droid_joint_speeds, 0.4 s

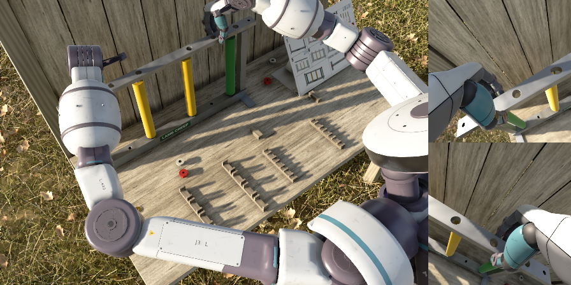R joints 112 25 -61 78 51 -88 43, 930 -81 426, 0 0 -100, 100 0 0, 34, tips 22 31 153, 33 85 154, 9 85 154. L joints 121 49 -76 74 73 -71 24, 932 388 426, 0 0 -100, -100 1 0, 34, tips 22 -31 153, 34 -84 155, 9 -85 154. Torso joints 424. Base. Camera -29 574 1326, 51 -33 -80, -58 -82 -4

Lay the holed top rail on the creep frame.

[0.01, -0.10, 0.00, -0.24, -0.04, 0.11, -0.11, 0.84, 0.000, 0.000, 0.000, 0.000, 0.000, 0.000, 0.000, 0.000, 0.000, -0.03, -0.13, 0.02, -0.24, -0.01, 0.05, -0.11, 0.84, 0.000, 0.000, 0.000, 0.000, 0.000, 0.000, 0.000, 0.000, 0.000, 0.000, 0.000, 0.000, 0.000]
